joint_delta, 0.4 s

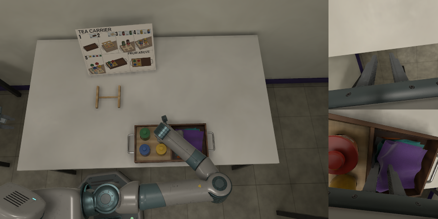R joints 95 97 -113 135 64 -91 46, 319 -565 48, -3 -31 -95, -9 -95 31, 23. L joints 92 61 -88 128 85 -88 -30, 506 299 149, 14 -2 -99, -98 12 -14, 33. Torso joints 690. Base. Camera 60 -456 1417, 32 -4 -95, -12 -99 0

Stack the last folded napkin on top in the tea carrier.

R504502508504507491499500 B500500500
